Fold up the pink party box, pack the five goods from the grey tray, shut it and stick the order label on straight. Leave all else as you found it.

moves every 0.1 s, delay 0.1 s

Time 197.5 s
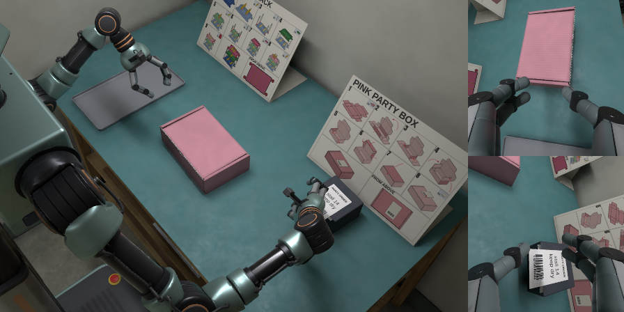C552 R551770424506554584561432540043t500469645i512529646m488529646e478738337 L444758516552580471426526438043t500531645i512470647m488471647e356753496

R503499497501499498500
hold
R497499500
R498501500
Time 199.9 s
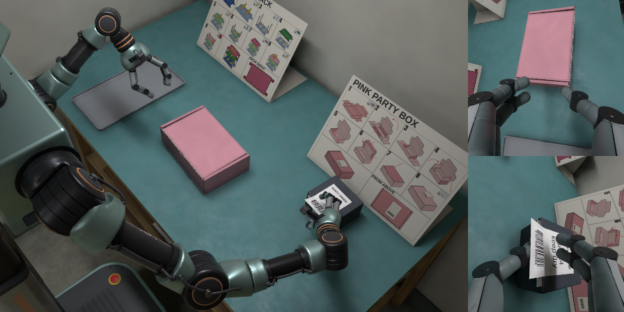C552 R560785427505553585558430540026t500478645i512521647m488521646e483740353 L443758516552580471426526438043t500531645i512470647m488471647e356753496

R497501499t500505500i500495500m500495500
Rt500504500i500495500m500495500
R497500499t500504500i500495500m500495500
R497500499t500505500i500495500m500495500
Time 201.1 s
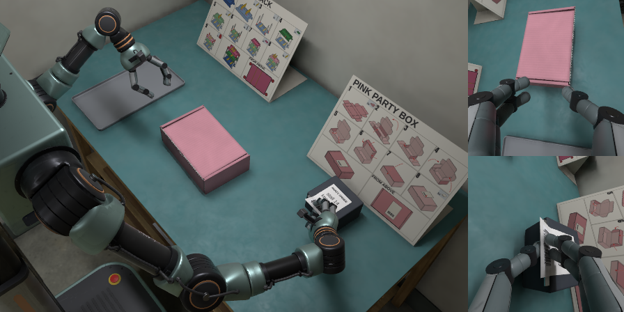C552 R559787426505553585558429540000t500491645i512506646m488510647e482741352 L443758516552580471426526438043t500531645i512470647m488471647e356753496

R499498500t500510495i500493497m500488495
R501492501t500514493i500490495m500484493
R504485502t500514492i500489494
R506480503t500515492i500488494m500485493
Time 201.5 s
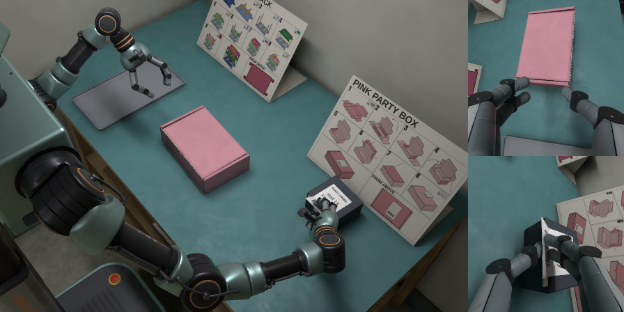C552 R559785427505553585558430540000t500493644i512505645m488507646e482740352 L444758516552580471426526438043t500531645i512470647m488471647e356753496

R507478504i500487494m500487494
R508477505m500489495
R507476505t500510496i500491496m500493497
R506473505
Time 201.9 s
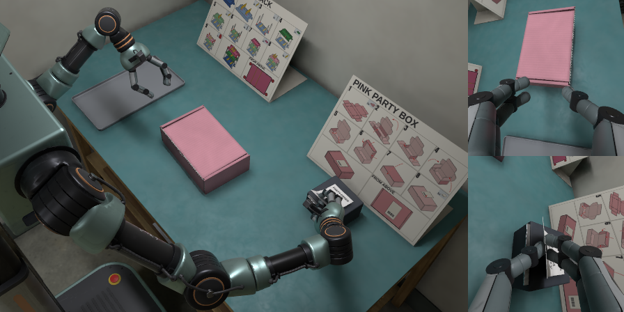C552 R563777428505553585558430540000t500493644i512505645m488505646e485737353 L443758516552580471426526438043t500531645i512470647m488471647e356753496

R504471503
R500468501m500492496
R497468498
R494471496
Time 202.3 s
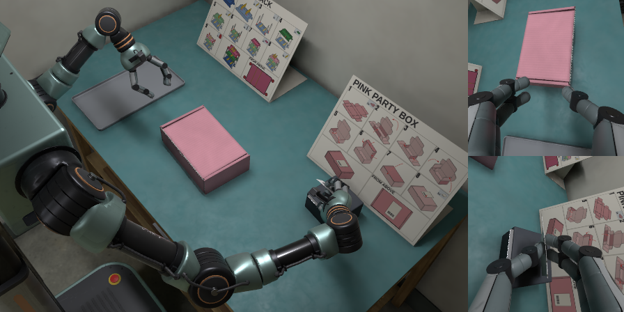C552 R564765429505553585558430540000t500493644i512505645m488506646e487735351 L443758516552580471426526438043t500531645i512470647m488471647e356753496

R490477494
R478480487
R464482483501500499500
R453488493t500510495i500490495m500491496
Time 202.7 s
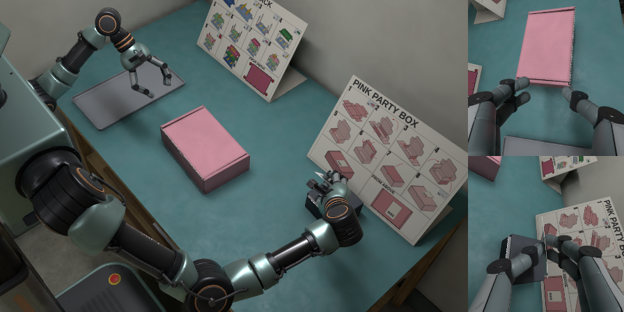C552 R560757427505553585558430540000t500493644i512505645m488506646e485734343 L444758516552580471426526438043t500531645i512470647m488471647e356753496

R448495508502500498500t500512493i500488494m500490495
R448500522503499497500t500514492i500487493m500488494
R449503529503499497500t500512494i500488494m500490495
R449505532502499498500t500510495i500490495m500491496
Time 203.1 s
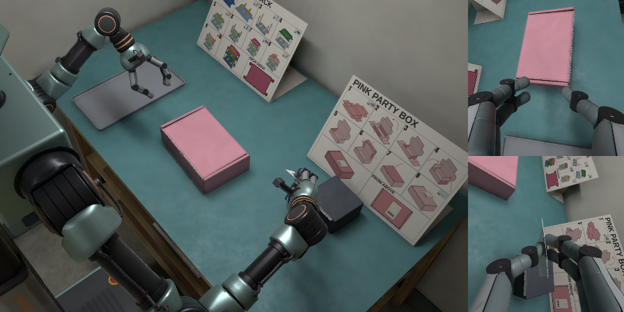C552 R540754428507551586556427539000t500493644i512505645m488506646e476734327 L443758516552580471426526438043t500531645i512470647m488471647e356753496

R447505532502500497500t500509496i500491496m500492497
R447504531503500497500
R447504530503500497500m500492496
R448505531502499497500
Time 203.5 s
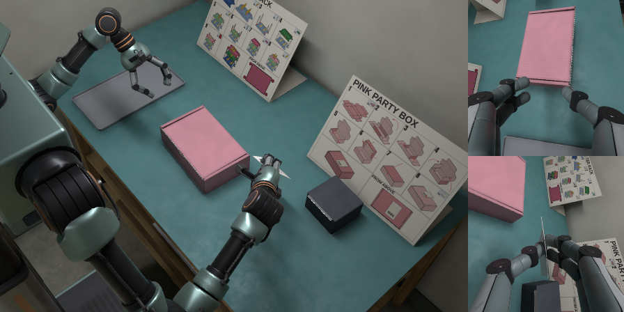C552 R519757442509548587553423536000t500493644i512505645m488506646e464745331 L444758516552580471426526438043t500531645i512470647m488471647e356753496

R449505531502499497500
R451504530502500497500
R453504527502500497500
R460503523
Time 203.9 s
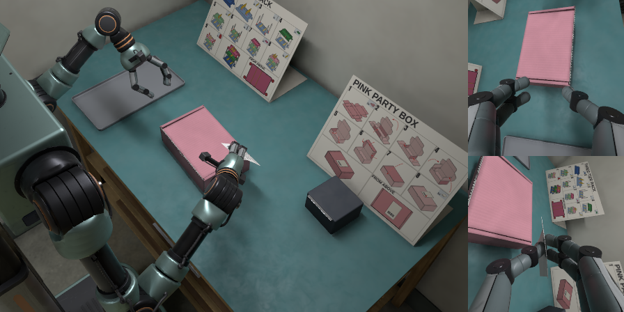C552 R496759456512544589549419533000t500493644i512505645m488506646e433762354 L443758516552580471426526438043t500531645i512470647m488471647e356753496

R469502517501499499500
R483500510
R494501503
hold
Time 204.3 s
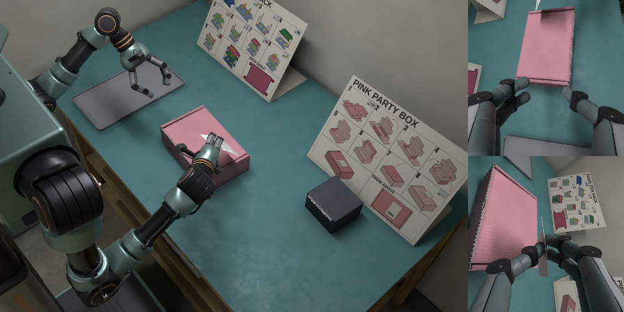C552 R485760463512543590548418533000t500493644i512505645m488506646e420763364 L443758516552580471426526438043t500531645i512470647m488471647e356753496

R500499498500500500500
hold
hold
hold
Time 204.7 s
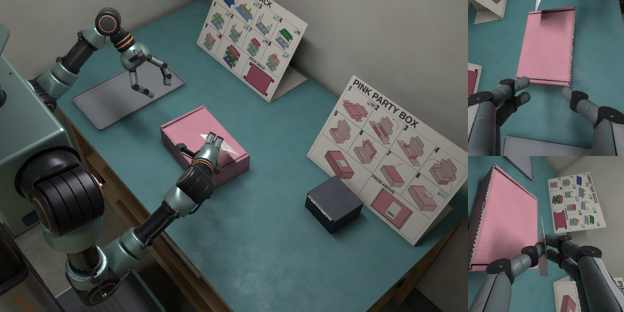C552 R485760463512543590547418533000t500493644i512505645m488506646e420763364 L443758516552580471426526438043t500531645i512470647m488471647e356753496

B502508500
B505523501
Ri500490495 B508538501
B509544501
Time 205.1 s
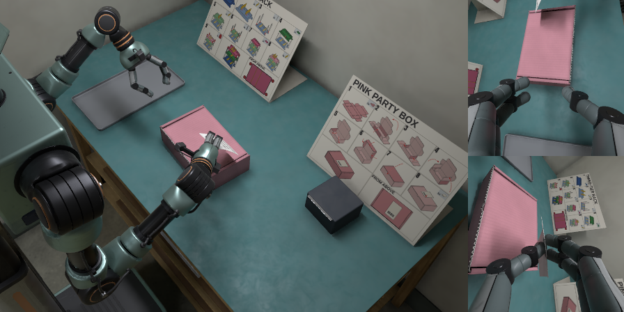C552 R484760466511542590548418532000t500493644i512505645m488506646e416763372 L442757520552581472426526438043t500531645i512470647m488471647e352753503

R496499505 B509542501
B506528501
hold
hold
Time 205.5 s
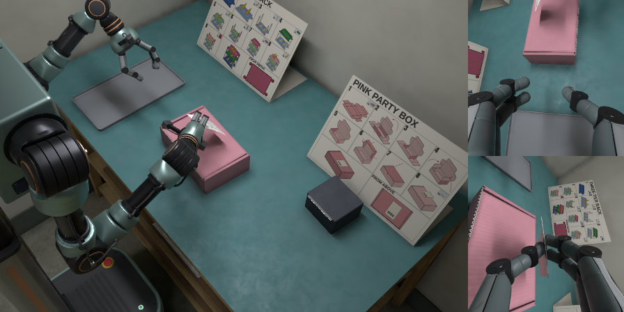C552 R474760484512544589547418534000t500493644i512505645m488506646e410763383 L432759537553580470426526437043t500531645i512470647m488471647e346752514

R504499491501500500500
R500499498
hold
hold
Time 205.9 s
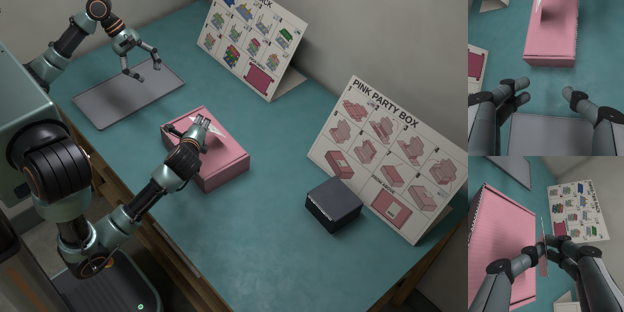C552 R476760480511542590547418533000t500493644i512505645m488506646e410763382 L434757533552580471426526438043t500531645i512470647m488471647e347753514

hold
hold
hold
hold
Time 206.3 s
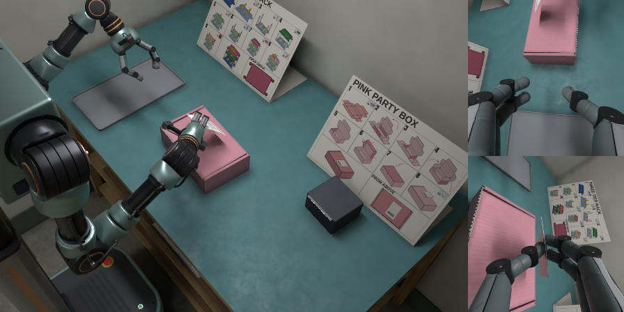C552 R475760482512543590547418533000t500493644i512505645m488506646e410763383 L433758535552580471426526438043t500531645i512470647m488471647e346752514

hold
hold
hold
hold
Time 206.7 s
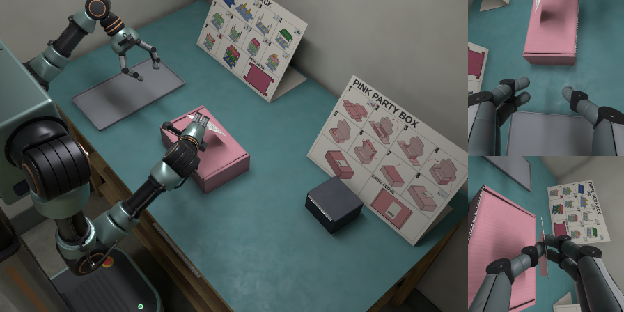C552 R475760481512543590547418533000t500493644i512505645m488506646e410763383 L433758535552580471426526438043t500531645i512470647m488471647e346753514

hold
R500501499
R500512500
R500525500
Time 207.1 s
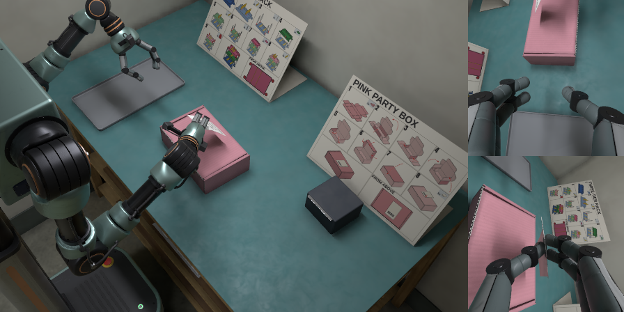C552 R476760481512543590547418533000t500493644i512505645m488506646e410763383 L433758534552580471426526438043t500531645i512470647m488471647e346753514

R501533500
R501532499
R498526498499499501500
R496521496498499503500
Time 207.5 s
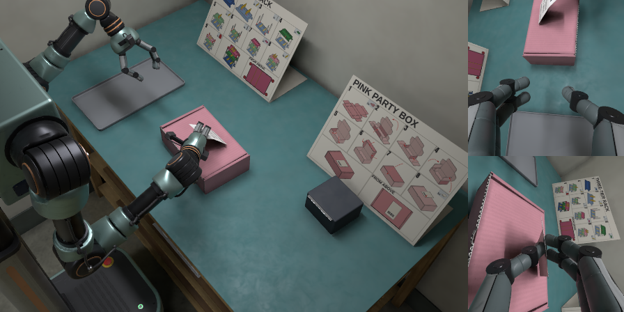C552 R476774482511543590547418533000t500493644i512505645m488506646e409762380 L433758534552580471426526438043t500531645i512470647m488471647e346753514

R495516496497500504500
R494515496497501504500t500509496i500489494
R494513496496500505500
R496511496496500506500t500507497i500492496m500494497
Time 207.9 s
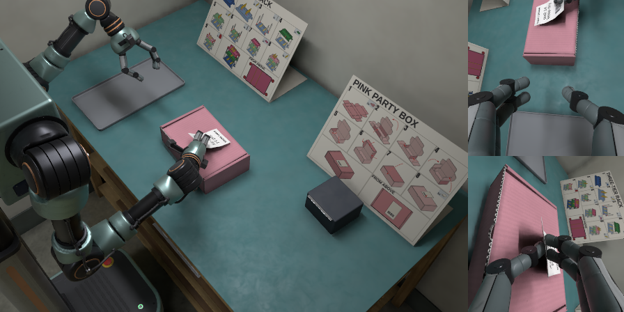C552 R474781480509547588552422536000t500493644i512504645m488506646e408762379 L433758534552580471426526438043t500531645i512470647m488471647e346753514

R499505499494500508500t500502499i500497499m500498499
R501500501491500511500t500499500i500501500m500501500
R503497502490500512500t500498500i500503500m500502500
R503498502489501512500t500500499i500501500m500500499
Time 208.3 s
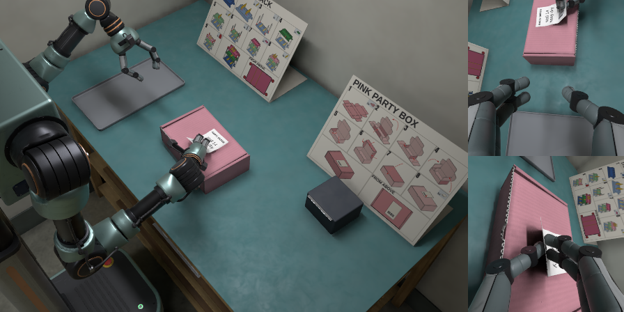C552 R474783480502556583561434543000t500491644i512505645m488507646e413763383 L433758534552580471426526438043t500531645i512470647m488471647e346753514

R503498502489501512500t500499500i500502500m500501500
R503498502490501513500t500496500i500504500m500504500
R503499501490500513500t500489501i500510501m500510501
R503500501490500512500t500491501i500506501m500506500
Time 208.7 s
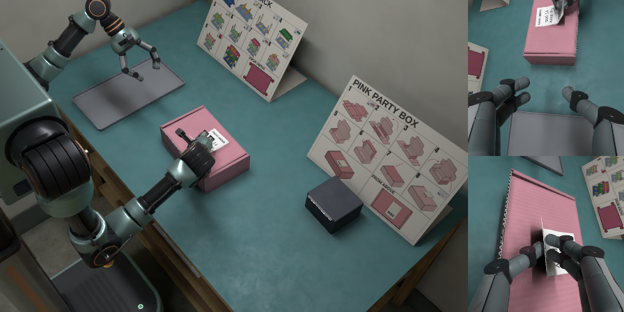C552 R475783481492567574572453551003t500489644i512509645m488509646e421763390 L433758535552580471426526438043t500531645i512470647m488471647e346753514

R503500502490500512500t500486501i500510501m500509500
R503500503490500512500i500506500
R503500503489500512500t500488500i500508500m500508500
R503501502489501513500t500490500i500506501m500506501
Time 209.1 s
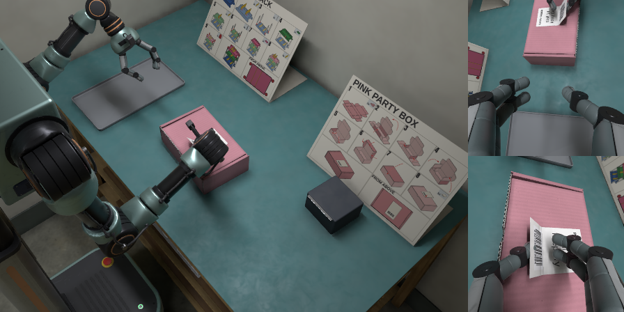C552 R476784482479575563578474556027t500474645i512518646m488519646e430761397 L433758534552580471426526438043t500531645i512470647m488471647e346753514

R503502502490501512500t500492500i500506501m500506501
R503502502490500512500t500492499i500506500m500506500
R503503502490500512500t500495500i500505500
R503503501490500512500t500495500i500506500m500507500
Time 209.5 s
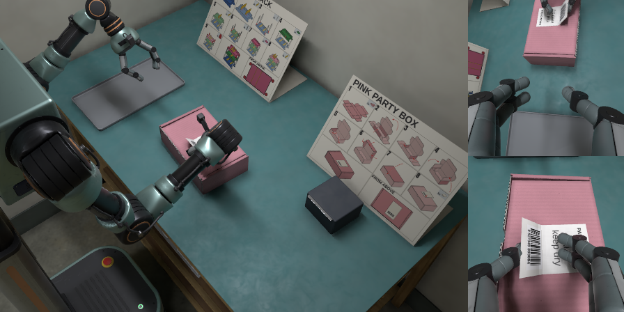C552 R477785483468578553581494558042t500465645i512525647m488524647e437758402 L433758534552580471426526438043t500531645i512470647m488471647e346753514

R500503499493501508500t500497500m500508501
R498502497t500495500i500506500m500513502
R496502495i500504500m500515503
R496502496t500499501i500505500m500518503
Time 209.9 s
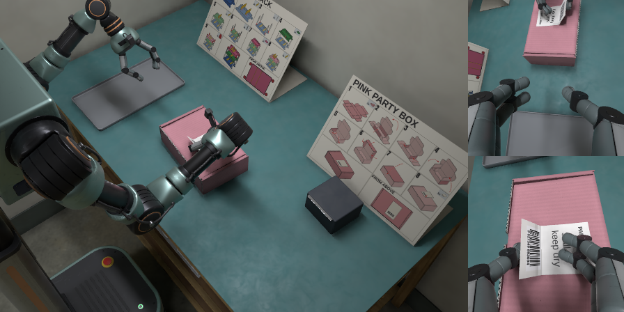C552 R478784483459578547581508558048t500462645i512530647m488525645e442756406 L433758535552580471426526438043t500531645i512470647m488471647e346753514

R497502497t500502501m500517502
R498503497t500500501i500505500m500519501
R498503497i500504500m500519501
R498503497t500498500i500505500m500519500
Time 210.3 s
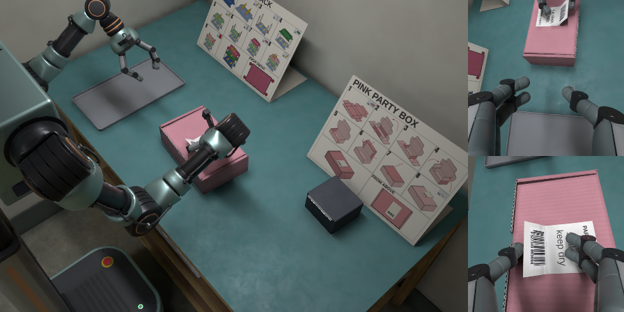C552 R476784482459579547582508557056t500461646i512535647m488534646e441756405 L433758534552580471426526438043t500531645i512470647m488471647e346753514

R497503497t500497500i500504500m500519500
hold
R499503498
hold
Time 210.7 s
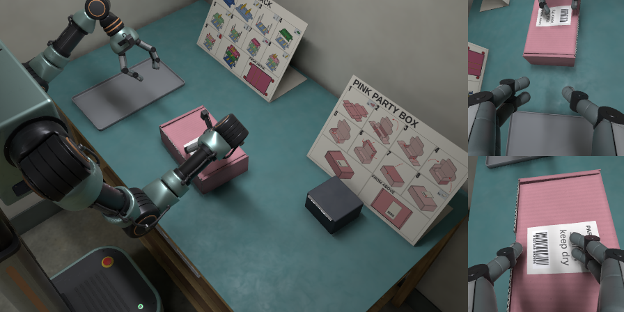C552 R475784481460579547582508557067t500458646i512540647m488544646e440757404 L433758534552580471426526438043t500531645i512470647m488471647e346753514

R500504499m500510501
Rm500509501
R499504498m500508501
R494504495m500507501
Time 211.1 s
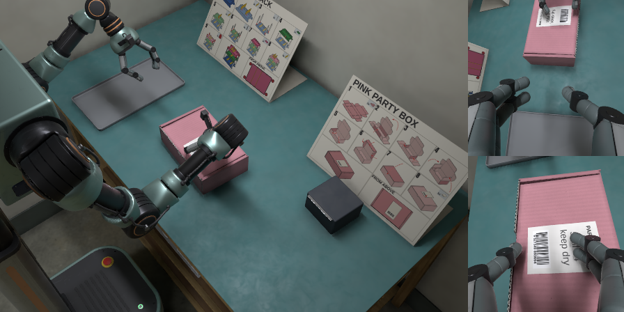C552 R475784481460579547582508557068t500458646i512540647m488546646e440757404 L433758534552580471426526438043t500531645i512470647m488471647e346753514

R488504491m500505501
R484505488m500502501
R482505487m500495501
R482505486m500488501
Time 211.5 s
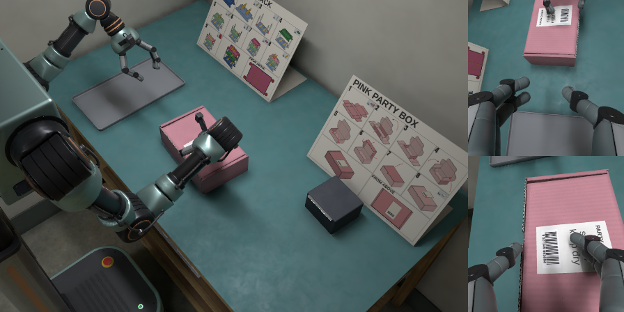C552 R471784479461579547582506557074t500458646i512540647m488558646e436759402 L433758535552580471426526438043t500531645i512470647m488471647e346753514

R482504486m500484501
R482504487m500482501
R484503489m500483500
R496495497m500485500
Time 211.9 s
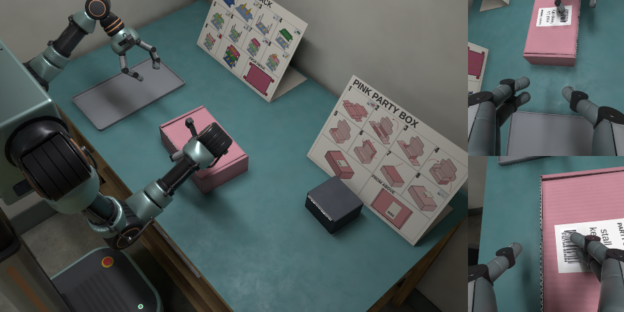C552 R464784473460579547582507557068t500458646i512540647m488545647e428761398 L433758534552580471426526438043t500531645i512470647m488471647e346753514

R510488506m500488500
R526488518m500497500
R535494524m500504500
R537498525
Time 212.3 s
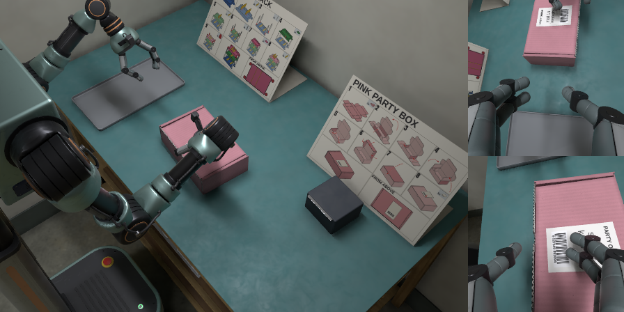C552 R471781478459579546582509557063t500458646i512540647m488535647e434759401 L433758534552580471426526438043t500531645i512470647m488471647e346753514

R533500523m500505500
R522506515
R510512507
R503510501
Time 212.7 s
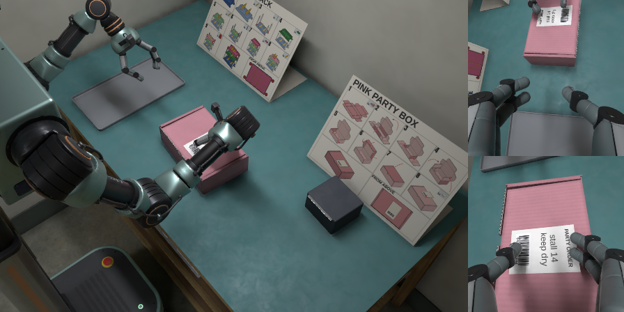C552 R483783487459578546581509557065t500458646i512540647m488540647e447753409 L433758535552580471426526438043t500531645i512470647m488471647e346753514

R499504498
R492503493
R486503489
R481504486
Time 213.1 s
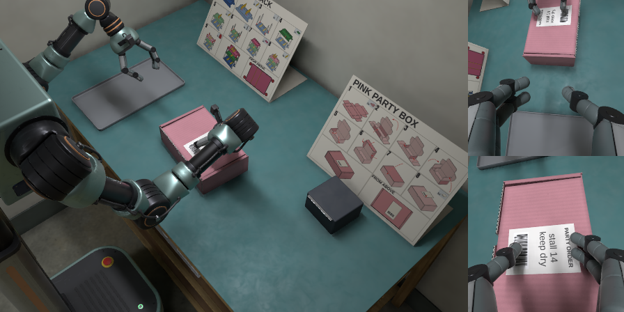C552 R482784486460579547582507557067t500458646i512540647m488544646e446754409 L433758535552580471426526438043t500531645i512470647m488471647e346753514

R479504484
R479504484m500496501
R481501485m500494501
R487486488
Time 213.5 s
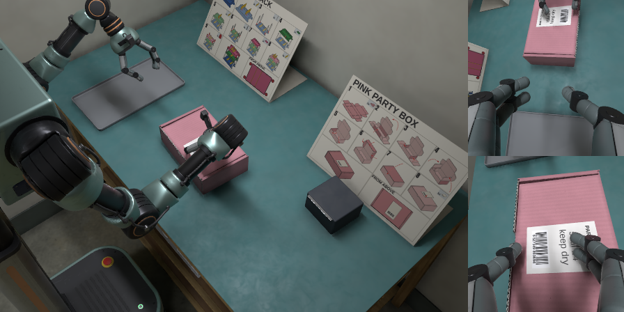C552 R474784480460579547582507557068t500458646i512540647m488545647e438758403 L433758534552580471426526438043t500531645i512470647m488471647e346753514

R496469490500500500500t500504500i500496500m500495500
R508463483502501495500t500511500i500489500m500491500
R516469471503502492500t500502500i500498500m500498500
R522473461504503489500t500508498i500493499m500492499
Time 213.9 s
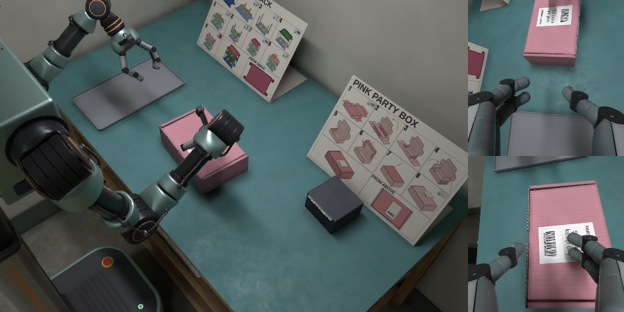C552 R476772473466580549583501556054t500464646i512534647m488537647e441758397 L433758535552580471426526438043t500531645i512470647m488471647e346753514

R524475458505503488500t500505500i500496500
R525475457506503487500t500505500m500495500
R524476459506503487500t500503500i500497500m500497500
R519480466505502489500t500511497i500491498m500491498
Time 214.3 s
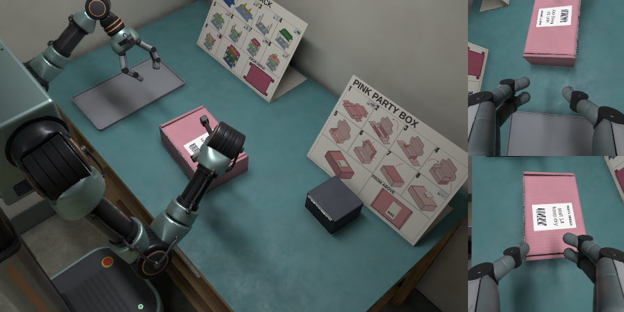C552 R485763458481581556584484552045t500469646i512531647m488532646e450756378 L433758534552580471426526438043t500531645i512470647m488471647e346753514

R512486476503502493500t500500499i500499500m500498500
R506492487502501496500t500497501
R502496495i500504501m500503501
hold
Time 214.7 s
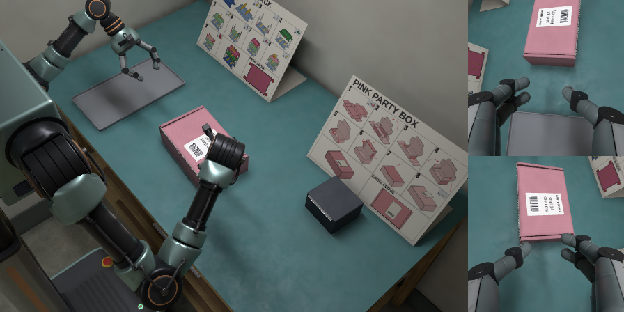C552 R490758450490580559583474549041t500470645i512528646m488529646e458746355 L433758534552580471426526438043t500531645i512470647m488471647e346752514

hold
hold
hold
hold
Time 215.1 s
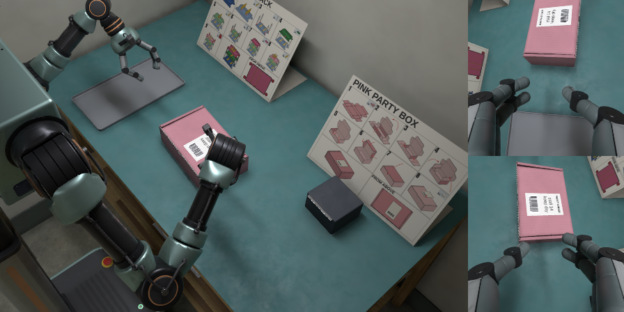C552 R491758450490580559583474549043t500469646i512530647m488529646e459746354 L434758534552580471426526438043t500531645i512470647m488471647e346753514

hold
hold
hold
hold
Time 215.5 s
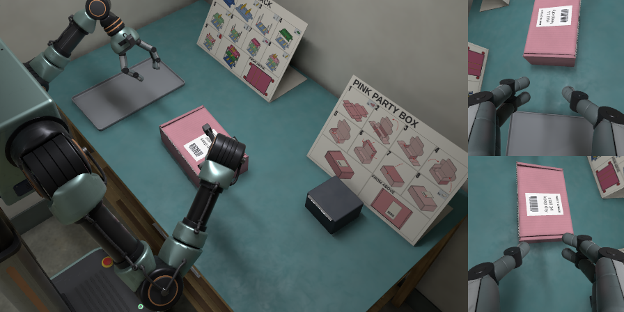C552 R491758450490580559583474549043t500469646i512530647m488529646e459746354 L433758534552580471426526438043t500531645i512470647m488471647e346753514

done
